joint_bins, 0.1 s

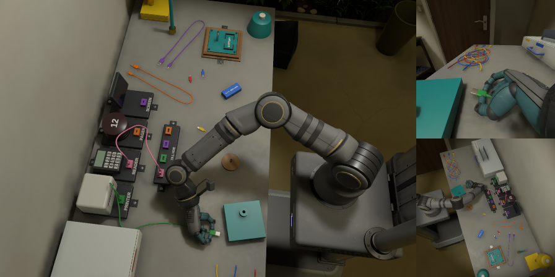R joints 30 74 52 82 -1 66 -56, 408 176 -3, -69 14 -71, 20 98 0, 4, tips 16 27 90, 19 50 91, 5 37 60. Torso joints 542. Base. Camera 437 384 1047, 2 -44 -90, -99 -12 4

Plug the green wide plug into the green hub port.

128 128 128 128 128 128 128 0 129 129 129 128 128 128 128 128 128 128 128 128 128
